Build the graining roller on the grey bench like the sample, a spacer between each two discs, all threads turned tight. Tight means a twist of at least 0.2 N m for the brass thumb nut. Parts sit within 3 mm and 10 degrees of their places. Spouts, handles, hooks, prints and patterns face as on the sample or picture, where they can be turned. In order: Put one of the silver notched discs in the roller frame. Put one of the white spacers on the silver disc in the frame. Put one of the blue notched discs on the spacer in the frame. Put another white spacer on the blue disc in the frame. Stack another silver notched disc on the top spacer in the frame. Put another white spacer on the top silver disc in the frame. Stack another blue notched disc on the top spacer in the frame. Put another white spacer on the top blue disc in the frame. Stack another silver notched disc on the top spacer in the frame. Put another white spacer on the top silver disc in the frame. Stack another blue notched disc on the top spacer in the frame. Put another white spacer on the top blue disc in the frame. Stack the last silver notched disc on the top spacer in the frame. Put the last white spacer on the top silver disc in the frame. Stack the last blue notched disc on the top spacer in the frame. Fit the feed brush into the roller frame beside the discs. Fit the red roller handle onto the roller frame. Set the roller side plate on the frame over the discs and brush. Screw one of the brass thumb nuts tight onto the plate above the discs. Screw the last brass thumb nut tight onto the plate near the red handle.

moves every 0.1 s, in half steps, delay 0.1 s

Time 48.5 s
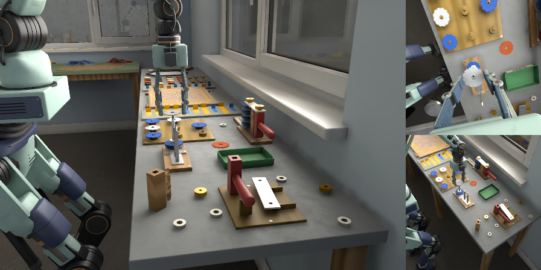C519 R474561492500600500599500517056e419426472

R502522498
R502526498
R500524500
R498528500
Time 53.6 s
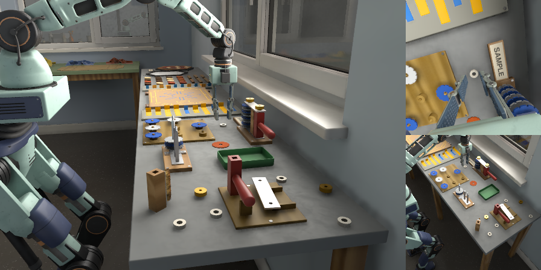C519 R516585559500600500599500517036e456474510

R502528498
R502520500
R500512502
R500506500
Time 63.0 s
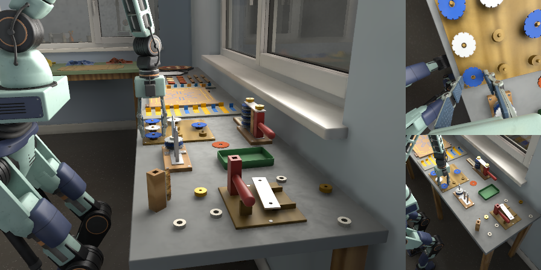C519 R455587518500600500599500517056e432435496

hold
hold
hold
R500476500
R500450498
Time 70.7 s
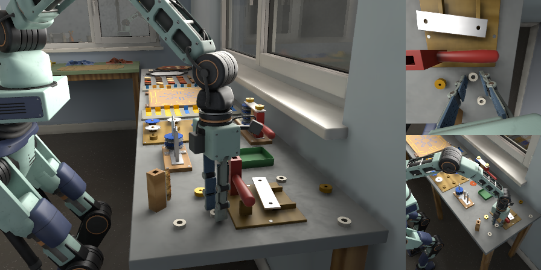C519 R504591403500600500542500409036e444467437

hold
hold
hold
hold
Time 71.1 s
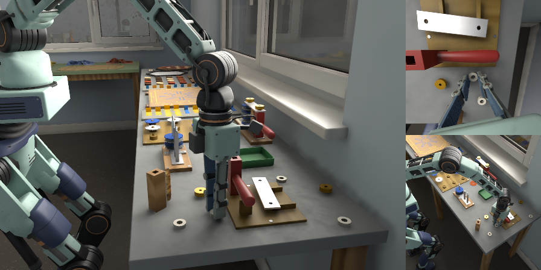C519 R504591403500600500542500409023e444467437

hold
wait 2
R500474500500494500500
R500448504500488500500
R494422517500478500500
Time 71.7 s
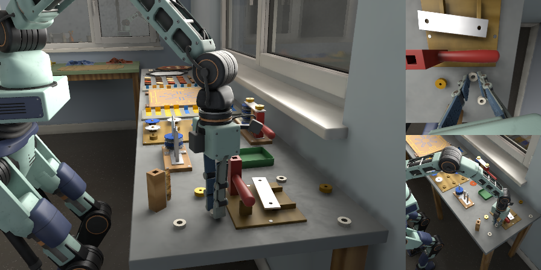C519 R504590403500600500543500410023e443465437

R488416533502470500500
R482418552502466500500
R476432568500464502500
R473442582500464502500
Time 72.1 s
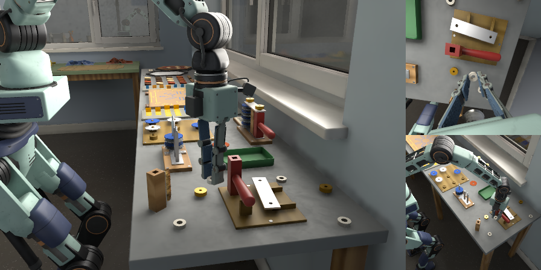C519 R502574408501600500558499418023e436452441

R470456587502464502500
R470466591502464502500
R469470595500464502500
R469476597500464502500
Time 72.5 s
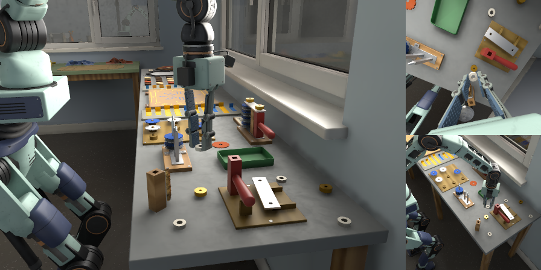C519 R495562429500600500580500440023e428439450

R469482597502464502500
R469486597502464502500
R467488597502464500500
R467492601502464500500
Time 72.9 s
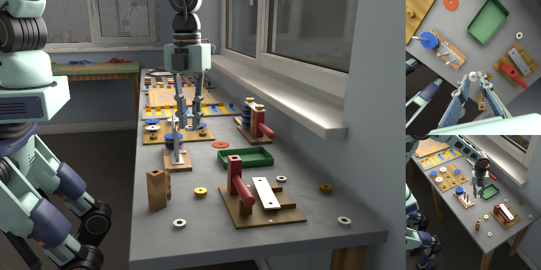C519 R489558447500600499592500461023e422431459

R467494599502464500500
R467496599502464502500
R467498599502464502500
R469502599500464502500
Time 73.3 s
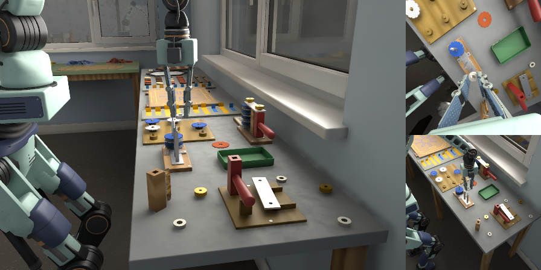C519 R481556471500600500600500490023e417426466

R472506589500468500500
R479512562502476500500
R488518535502484500500
R494516515
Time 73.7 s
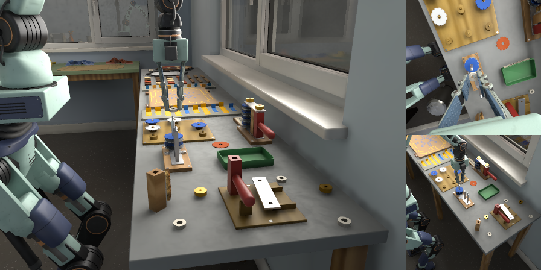C519 R475557489500600499599500514023e416424472

hold
hold
hold
R502512500
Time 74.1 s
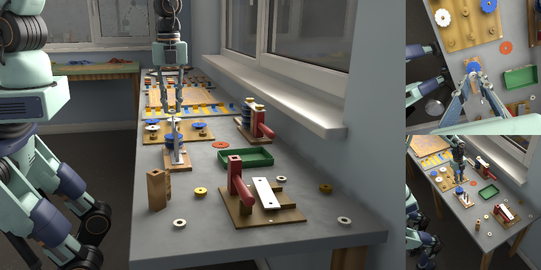C519 R474559491500600500599500517023e417425473

R504524498
R502528498
R500528500
R500536500
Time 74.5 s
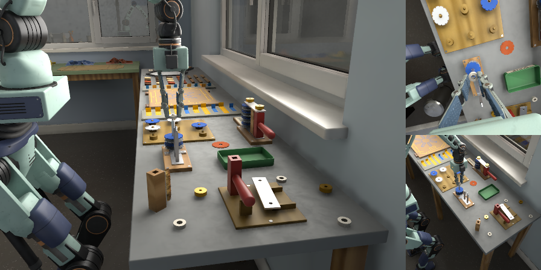C519 R475563491499600500599501517023e420427472

R500548500
R500552500
R500548502
R500534500
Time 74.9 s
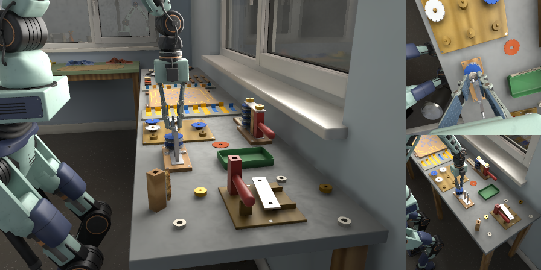C519 R475572491499600500599501517023e427431472

R500516500
hold
hold
R500500500
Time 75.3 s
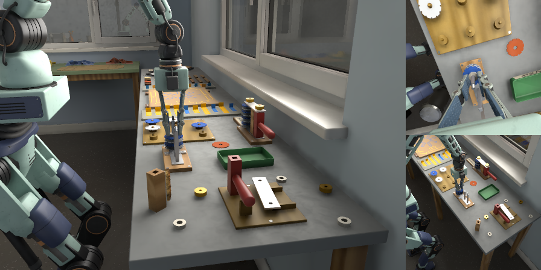C519 R475577491500600500599500517023e430433473

hold
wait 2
R500500500500500500510
hold
hold
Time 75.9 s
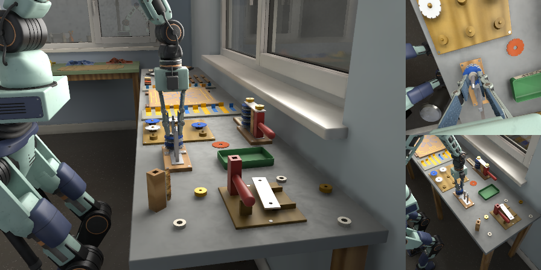C519 R475577491500600500599500517025e430433473

hold
R500490500500500500535
R500468500
R498442500
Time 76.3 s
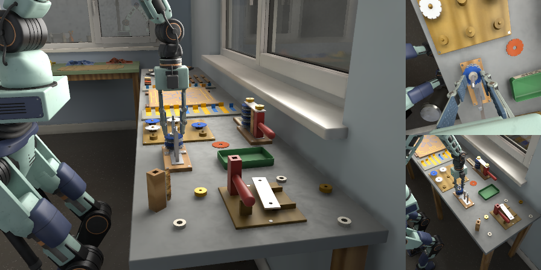C519 R475575491500600500599500517044e430433473

R498418502
R490418517
R474454555
R458492588
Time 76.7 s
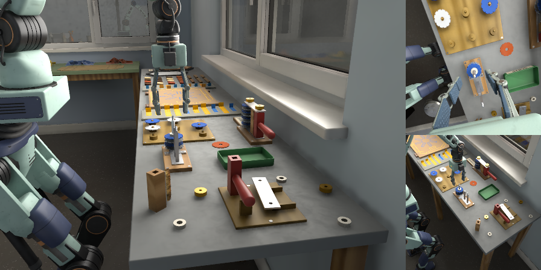C519 R473559494500600500599500517068e418425473

R453506601
R451510599
R453514599502500500500
R453522597
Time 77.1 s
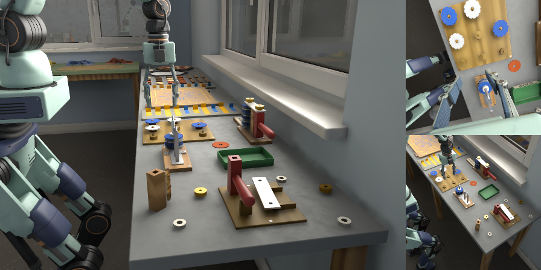C519 R463561515500600499599500517068e416424482

R456532592
R459546584
R466564571
R476568550
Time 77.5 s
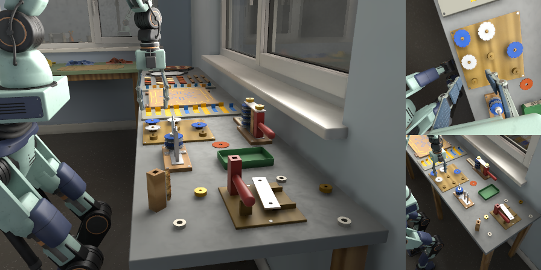C519 R454569534500600499599500517068e420427493

R487560527
R495542510
hold
R500502498
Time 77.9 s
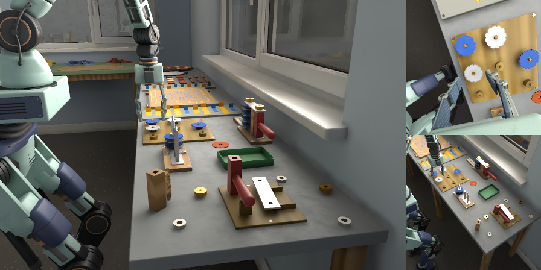C519 R451581539500600500599500517068e427434503

hold
hold
R500516500
R502530502
